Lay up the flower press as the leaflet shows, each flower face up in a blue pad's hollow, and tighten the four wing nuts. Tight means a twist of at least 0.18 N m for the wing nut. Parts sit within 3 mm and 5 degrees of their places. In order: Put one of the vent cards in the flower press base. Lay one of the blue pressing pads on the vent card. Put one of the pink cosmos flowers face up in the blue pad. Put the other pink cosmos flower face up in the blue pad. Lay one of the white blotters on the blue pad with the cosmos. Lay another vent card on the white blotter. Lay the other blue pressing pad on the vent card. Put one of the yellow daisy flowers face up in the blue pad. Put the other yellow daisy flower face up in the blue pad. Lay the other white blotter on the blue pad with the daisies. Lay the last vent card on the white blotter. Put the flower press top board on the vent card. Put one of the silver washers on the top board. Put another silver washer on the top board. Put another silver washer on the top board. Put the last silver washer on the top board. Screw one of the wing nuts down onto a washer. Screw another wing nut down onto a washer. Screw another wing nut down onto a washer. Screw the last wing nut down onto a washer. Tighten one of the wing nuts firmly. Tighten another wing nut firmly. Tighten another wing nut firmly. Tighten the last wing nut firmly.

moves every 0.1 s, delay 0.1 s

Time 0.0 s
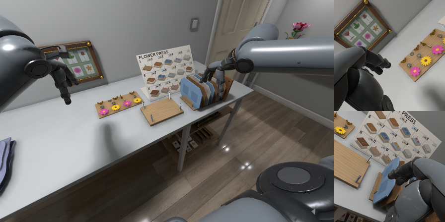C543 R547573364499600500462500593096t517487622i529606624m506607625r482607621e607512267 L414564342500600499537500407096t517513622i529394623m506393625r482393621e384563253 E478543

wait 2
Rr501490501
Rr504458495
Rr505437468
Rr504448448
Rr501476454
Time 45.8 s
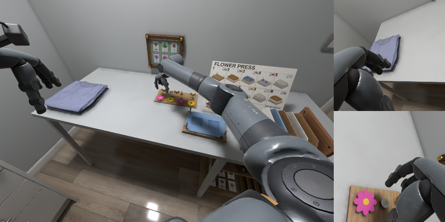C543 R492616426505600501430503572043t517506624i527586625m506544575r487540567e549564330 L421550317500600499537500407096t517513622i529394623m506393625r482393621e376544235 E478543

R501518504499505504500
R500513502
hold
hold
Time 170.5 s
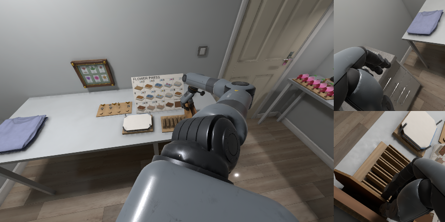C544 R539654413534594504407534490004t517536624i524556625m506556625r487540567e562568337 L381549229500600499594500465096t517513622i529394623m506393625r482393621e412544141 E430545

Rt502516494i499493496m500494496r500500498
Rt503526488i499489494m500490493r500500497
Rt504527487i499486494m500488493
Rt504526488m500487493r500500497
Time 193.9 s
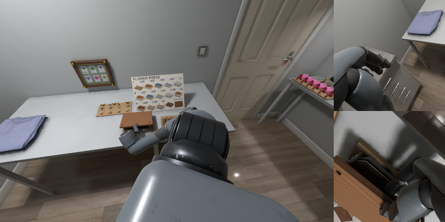C544 R447673387485512598506599488006t517535623i524558624m506557624r486543556e525600338 L381549229500600499594499465096t517513622i529394623m506393625r482393621e412544140 E430545

R501499499491500499500
R500499500491500499500
R500499500492500499500
R500499500492500499500
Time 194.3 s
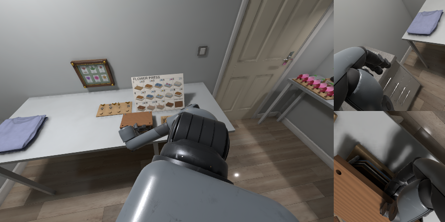C544 R447673387485526595508596475006t516536623i525558624m506557625r486543556e526598340 L381549229500600499594499465096t517513622i529394623m506393625r482393621e412544141 E430545

R500499500493500499500
R500499500496500499500t502526489i499485494m500485492
hold
hold
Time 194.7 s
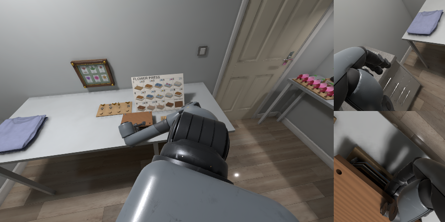C544 R447673387485534593509594467006t516536623i525559625m506558625r486543556e527596341 L381549229500600499594499465096t517513622i529394623m506393625r482393621e412544140 E430545

R500500500499500500500t501519493i499488496m500488494
Rt500507498i500496499m500496498
Rt500499500i500501500m500501500
Rt500498500
Rt500498500i500501499m500501499
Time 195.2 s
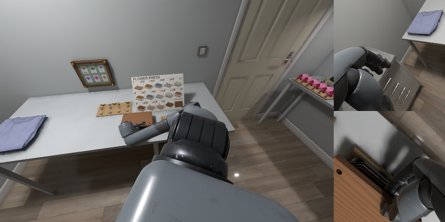C544 R447674387485534593509594467008t516536623i525561625m506560626r486543556e527596342 L381549229500600499594500465096t517513622i529394623m506393625r482393621e412544141 E430545

Rt500497500i500501499m500501499
Rt500496500i500503499m500503499
Rt500498500i500503500
R500500499m500502500
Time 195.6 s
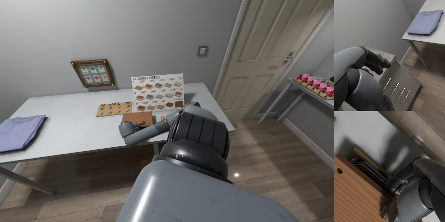C544 R447674387485534593509594467014t516532623i525564625m506563625r486543556e526596342 L381549229500600499594499465096t517513622i529394623m506393625r482393621e412544141 E430545

R501500496
R501501493m500499500
R501503492i500499500
R501504494i500498500m500498499
